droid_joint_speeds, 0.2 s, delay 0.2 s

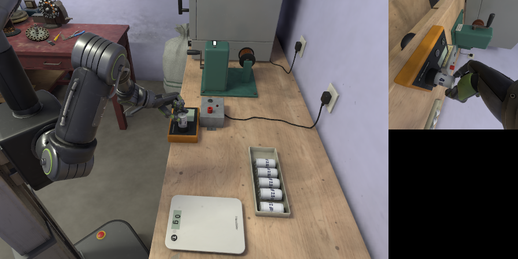R joints 150 0 37 122 -108 -64 76, 484 -62 111, 30 -73 -61, 93 35 4, 22, tips 16 29 113, 17 85 113, 7 49 64, -12 46 58, -25 44 53. Torso joints 747. Camera 35 -656 718, 48 56 -67, 75 -66 0

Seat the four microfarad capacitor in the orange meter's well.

[0.25, 0.32, 0.24, -0.07, 0.31, -0.15, -0.56, 0.53, 0.005, -0.005, 0.001, 0.000, -0.013, 0.006, 0.000, 0.004, 0.010, 0.000, -0.001, 0.013, 0.000, -0.005, 0.003, -0.002]
